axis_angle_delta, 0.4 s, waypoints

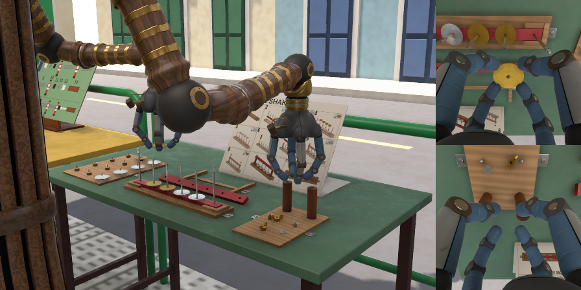R 537 -422 113, 0 0 -100, 71 70 0, 39, tips 0 -30 179, 29 0 179, 0 29 179, -29 0 179. L 457 37 146, 0 1 -100, -70 71 0, 45, tips 0 32 178, 32 0 178, 0 -32 178, -33 0 178. Base. Camera -557 -1135 520, 72 65 -24, 67 -74 -2

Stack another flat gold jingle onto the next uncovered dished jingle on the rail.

right position: 0.0 0.0 0.0; gripper: 4.0; thumb: 0.0 0.0 0.0; index: 0.0 0.0 0.0; middle: 0.0 0.0 0.0; ring: 0.0 0.0 0.0
left position: -3.8 -13.4 -1.4; rotation: -0.79 -0.56 -0.26 0.3; gripper: 3.0; thumb: 0.0 -0.3 -0.1; index: -0.4 0.0 -0.2; middle: 0.0 0.5 -0.2; ring: 0.4 0.0 -0.1
base: 0.0 0.0 0.0
